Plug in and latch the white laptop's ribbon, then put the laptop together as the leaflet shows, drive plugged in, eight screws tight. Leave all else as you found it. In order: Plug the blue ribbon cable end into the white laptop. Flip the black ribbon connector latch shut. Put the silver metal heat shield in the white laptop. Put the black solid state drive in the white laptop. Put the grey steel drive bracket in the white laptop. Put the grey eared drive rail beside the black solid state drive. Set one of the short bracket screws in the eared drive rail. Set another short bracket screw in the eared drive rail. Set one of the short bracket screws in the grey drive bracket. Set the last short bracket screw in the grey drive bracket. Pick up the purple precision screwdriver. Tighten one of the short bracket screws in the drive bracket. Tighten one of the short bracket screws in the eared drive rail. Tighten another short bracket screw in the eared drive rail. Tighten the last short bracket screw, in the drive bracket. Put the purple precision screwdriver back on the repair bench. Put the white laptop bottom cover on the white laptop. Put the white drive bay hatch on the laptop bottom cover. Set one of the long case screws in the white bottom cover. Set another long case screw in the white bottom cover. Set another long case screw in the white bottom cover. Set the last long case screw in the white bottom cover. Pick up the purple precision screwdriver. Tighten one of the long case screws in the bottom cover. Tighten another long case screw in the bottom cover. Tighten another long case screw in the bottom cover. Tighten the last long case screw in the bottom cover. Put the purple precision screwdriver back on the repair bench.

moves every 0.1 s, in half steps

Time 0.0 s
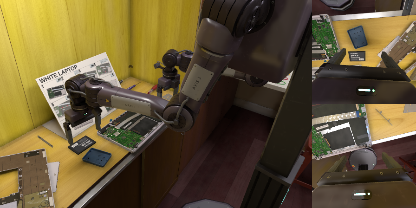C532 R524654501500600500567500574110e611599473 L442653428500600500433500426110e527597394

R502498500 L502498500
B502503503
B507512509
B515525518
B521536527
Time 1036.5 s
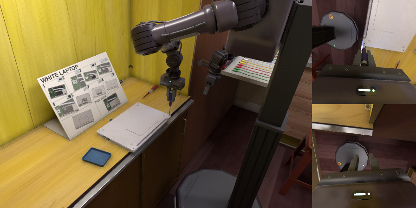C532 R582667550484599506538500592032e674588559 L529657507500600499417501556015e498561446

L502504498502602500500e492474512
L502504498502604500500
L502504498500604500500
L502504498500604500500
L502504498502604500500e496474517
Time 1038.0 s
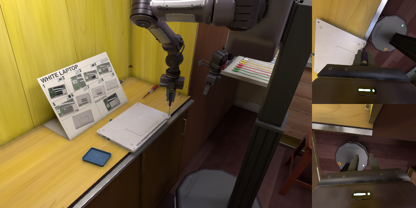C532 R582668550484599506538500592032e674588559 L528657507500600500595500469015e496541459

L502504498500604498500e499508496
L503504497502604500500e500502498
L503504495502604500500e502504502
L503504497500604500500e501498506
L502504498500604500500
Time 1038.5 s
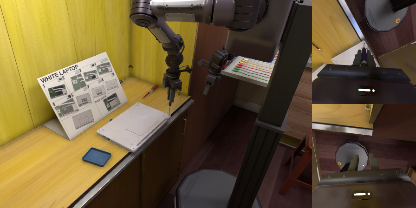C532 R582667550484599506538500592032e674588559 L529657507500600500529500404015e496541459

L502504498500596500500
L502500498498560500500
L502496498500516500500
L499494496500464500500
L499496496500422500500
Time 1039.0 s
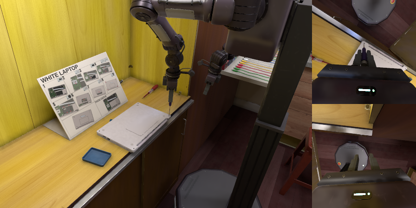C532 R582668550484599506538500592032e674588559 L529657507500600500490500401015e496538461

L502500498500402500500
L502500498500400500500
L502500498500400500500
L500498498500398502500
L502498498500398502500
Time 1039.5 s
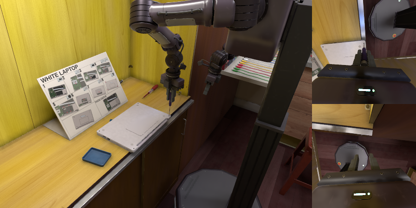C532 R582667550484599506538500592032e674588559 L528657507501600500573499431015e495546454

L502500498500400500500
L502500498500400500500
L502500498500398502500e503524485
L502500498500398502500
L500500498500400500500e502514489
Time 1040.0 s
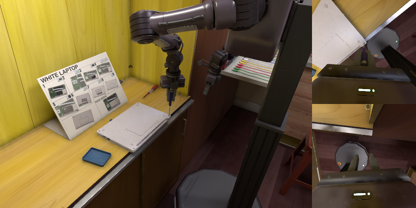C532 R582667550484599506538500592032e674588559 L529657506500600500598500520015e496554449

L502500498502400500500
L502498500500398500500
L503500497500398500500e506522491
L502500498500400502500
L502500500500400500500
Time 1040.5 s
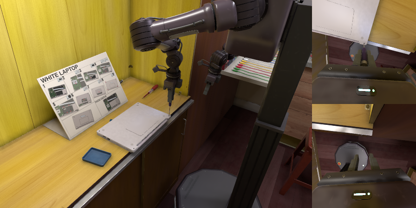C532 R582667550484599506538500592032e674588559 L529657506500600500531500595015e497559446

L502500500500398500500
L502498498500398500500
L502498498500400500500e507516492
L502500500500398500500e501500504
L502500500500398500500
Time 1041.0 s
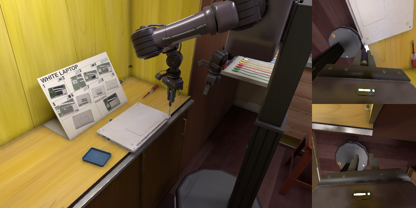C532 R582667550484599506538500592032e674588559 L529657506500600500440500580015e499563444

L500498500500400500500e502504500
L502500498500406500500e497494505
L502502500500442500500
L502506500500480500500
hold
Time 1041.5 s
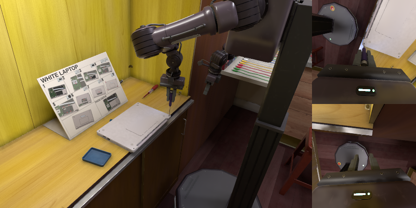C532 R582667550484599506538500592032e674588559 L529657507500600500404500528015e499564444

hold
hold
L502504498500542500500
L501504496500586500500e493482508
L501504496500602500500
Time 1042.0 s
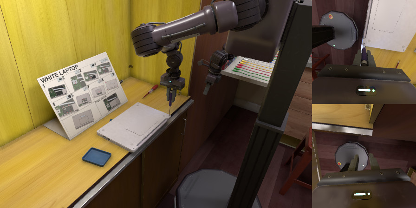C532 R582667550484599506538500592032e674588559 L529657507500600500417500556015e498562445

L502504498500602500500
L502504498500604500500e494476518
L499504496500604500500
L499504496500604500500
L502504498500604500500e494472518
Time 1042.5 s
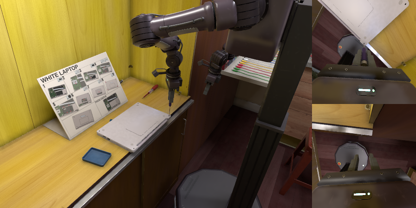C532 R582668550484598506538500592032e674588559 L529657507500600500497500600015e497555449

L502504498500604500500
L500504498500604500500
L502504498502604500500
L502504498502604500500
L502504498502604500500e499468523
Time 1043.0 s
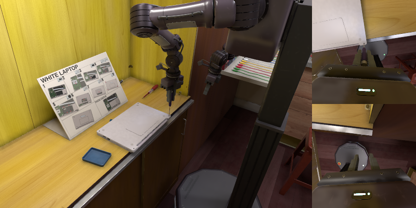C532 R582667550484599506538500592032e674588559 L528657506500600500580500560015e496548453

L500504498500604500500
L502504500500604500500
L502504498500604500500e501484516
L502504498502604500500e502494508
L502504498502604500500e500500500
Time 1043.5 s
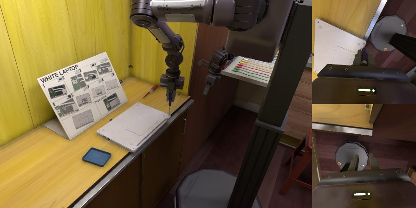C532 R582668550484599506538500592032e674588559 L528657507500600500598500478015e496541458

L502504498500604500500e501500504
L502504500500604500500e500504502
L502504500500604500500
L502504498500604500500
L502504498502604500500
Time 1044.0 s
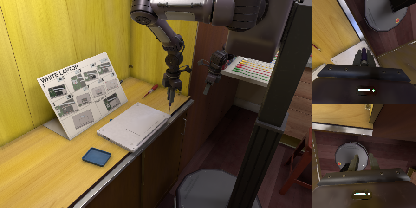C532 R582667550484599506538500592032e674588559 L528657507500600500529500404015e496539461

L502504498500596500500
L502500498500562500500
L502496498500518500500
L502494498500464500500
L502496498500420500500
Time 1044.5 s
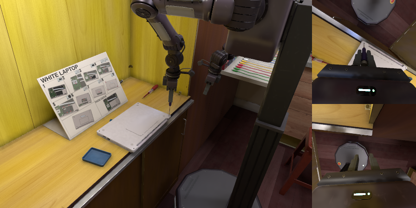C532 R582668550484599506538500592032e674588559 L529657507500600500496500400015e497536463

L501500496500402500500
L500500498500398500500
L500500498500400502500
L500500498500400502500
L502498498502398502500
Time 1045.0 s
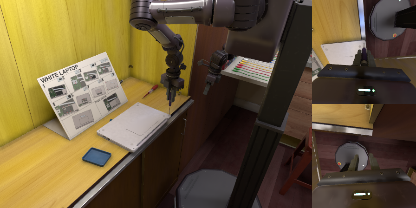C532 R582667550484599506538500592032e674588559 L528657507500600500579500438015e496544456

L501498496500398500500
L501500496500400500500
L502500498500400500500
L502500500500398500500
L502500500500398500500
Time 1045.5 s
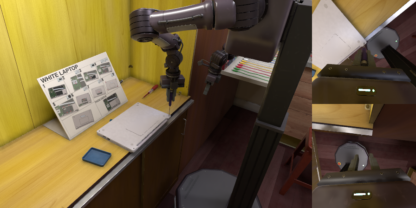C532 R582667550484599506538500592032e674588559 L529657507500600500596500529015e496553450

L502500498500400502500e502514489
L502500498500400502500
L502500498500400500500e504516491
L502500498500398500500
L502498498500398500500
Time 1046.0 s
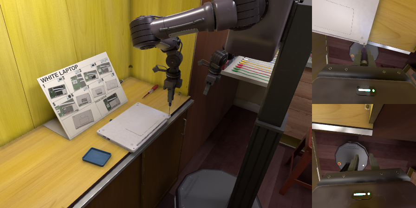C532 R582667550484599506538500592032e674588559 L529657506500600500531500595015e497558447

L502500498500398500500
L502500500500400500500
L502500500500400500500e507518492
L502498498500400500500
L502498500500398502500e502506500
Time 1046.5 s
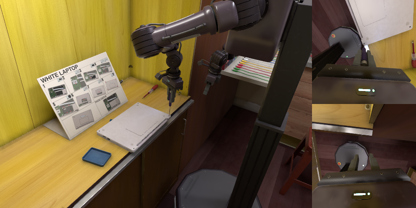C532 R582667550484599506538500592032e674588559 L529657507500600500440500580015e499564443

L502500498500398500500e498498502
L500500500500406500500
L502504498500442500500
L502506498500480500500
hold
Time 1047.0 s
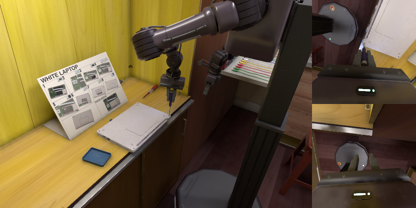C532 R582667550484599506538500592032e674588559 L529657507500600500404500528015e500565443

hold
hold
L502504498500542500500
L502504498500586500500
L502504498500602500500
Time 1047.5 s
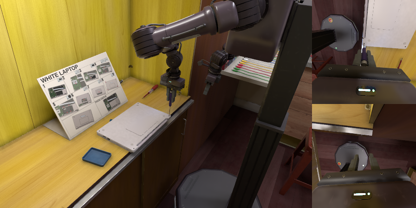C532 R582668550484599506538500592032e674588559 L529657507500600500422500563015e499564444

L502504498500604500500e491476514
L502504498500604500500
L502504498500604500500
L502504498502604500500e493472514
L502504498502604500500
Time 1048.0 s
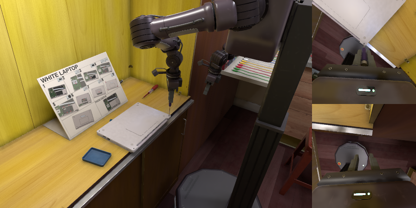C532 R582667550484599506538500592032e674588559 L529657506500600500506500600015e497557448

L502504498500604500500
L502504498500604500500
L502504498500604500500
L502504498500606500500
L502504498500604500500e496470519
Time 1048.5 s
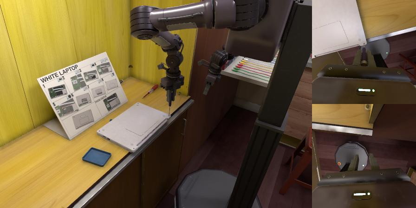C532 R582667550484599506538500592032e674588559 L529657507500600500586501552015e496550452

L500504498500604498500
L500504498500604500500
L502504498500604500500
L502504498500604500500
L502504498500604500500e501484514
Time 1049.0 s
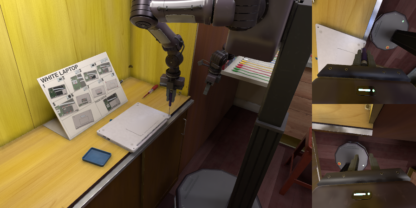C532 R582667550484599506538500592032e674588559 L528657507500600500595500469015e496542458

L502504498500604500500e502494510
L502504498500604500500e500502502
L502504498500604498500e500506498
L502504498502604498500e500500498
L502504498502606500500
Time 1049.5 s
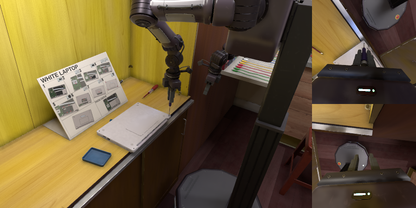C532 R582667550484599506538500592032e674588559 L528657507500600500529500404015e496541459

L502504498500598500500
L502500498500560500500
L502496498500516500500
L500494498500464500500
L500496498500420500500
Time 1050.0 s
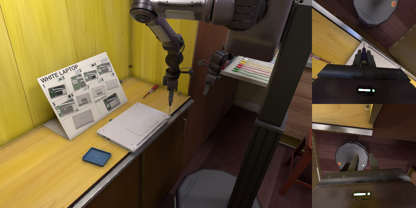C532 R582668550484599506538500592032e674588559 L528657507500600500505500400015e496538461

L501498496500402500500
L501500496500400500500
L500500498500400502500
L502500498500400502500
L502500500500400500500
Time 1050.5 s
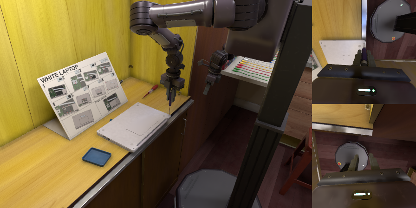C532 R582667550484599506538500592032e674588559 L528657507500600500584500446015e496547454

L502500498500398500500
L500500498500398502500
L502500498500400502500
L502498498502400500500e503518485
L502498498502398500500e502510491
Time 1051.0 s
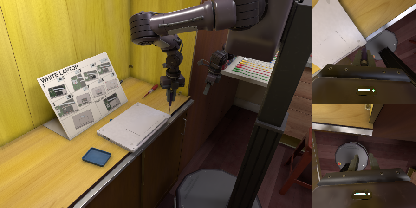C532 R582667550484599506538500592032e674588559 L529657506500600500596500529015e496554449

L502500500500398500500
L502500498500400500500
L502500498500400500500
L502500498500398500500
L502500498500398500500e507518492
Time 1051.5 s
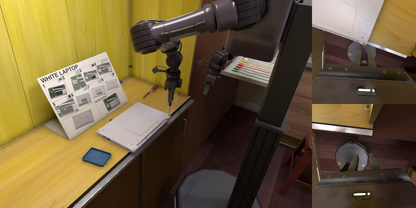C532 R582667550484599506538500592032e674588559 L529657506500600500522500598015e498560445

L502498498500400500500
L502498500500400500500
L504500499500400500500
L502500500500398500500e501502504
L500500498500398500500
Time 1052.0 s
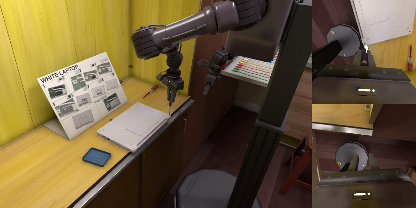C532 R582667550484599506538500592032e674588559 L529657507500600500433500574015e499564443

L500498500500398500500e499498504
L502500498500406500500e499496506
L502502500500442500500
L502506498
L502504498500496500500
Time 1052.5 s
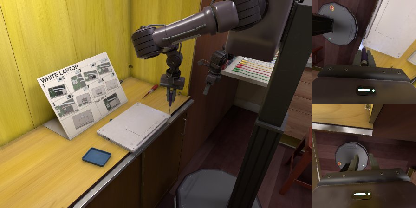C532 R582667550484599506538500592032e674588559 L529657507500600500404500528015e499564444

hold
hold
L502504498500544500500
L502504498500586500500
L502504498500602500500e491476514
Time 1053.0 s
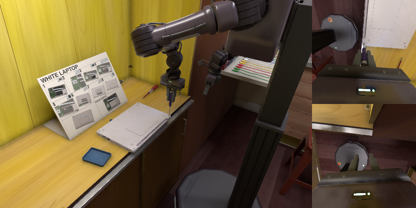C532 R582668550484599506538500592032e674588559 L529657507500600500422500563015e499562445

L502504498500604500500
L501504496500604500500
L501504496500604500500
L502504498500604500500e494472518
L502504498500604500500
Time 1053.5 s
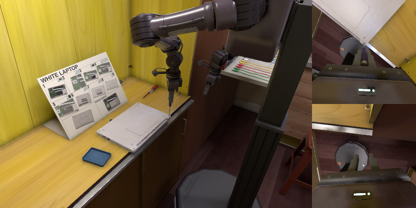C532 R582667550484599506538500592032e674588559 L529657507500600500507500600015e497555448

L500504498500604500500
L500504498500604500500
L502504498500604500500
L502504498502604500500e498472521
L500504498502604500500
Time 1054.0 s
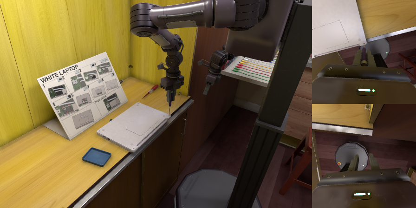C532 R582667550484599506538500592032e674588559 L528657507500600500585500552015e496548453

L500504498500604500500
L502504498500604500500
L502504498502604500500
L502504498502604500500e500486510
L502504500500604500500e503496512
